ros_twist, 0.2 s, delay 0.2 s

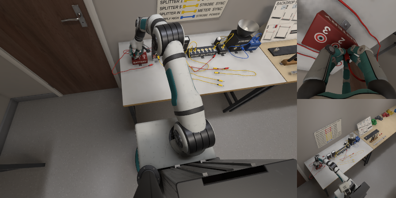R 751 162 827, 2 28 -96, 17 94 28, 18, tips 0 -16 145, 17 -6 146, 11 14 146, -10 14 146, -17 -5 145. Base. Camera 5 177 1539, 44 -7 -90, -17 -99 0

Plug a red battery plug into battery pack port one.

twist: {linear: {x: -0.001, y: 0.000, z: 0.049}, angular: {x: 0.00, y: 0.00, z: 0.00}}
gripper: {position: 0.030}
thumb: {thumb_x: 0.000, thumb_y: -0.013, thumb_z: -0.001}
index: {index_x: 0.006, index_y: -0.001, index_z: -0.002}
middle: {middle_x: 0.005, middle_y: 0.007, middle_z: -0.001}
ring: {ring_x: -0.004, ring_y: 0.007, ring_z: -0.002}
little: {little_x: -0.010, little_y: -0.001, little_z: 0.002}
cmd_vel: {linear: {x: 0.000, y: 0.000}, angular: {z: 0.00}}
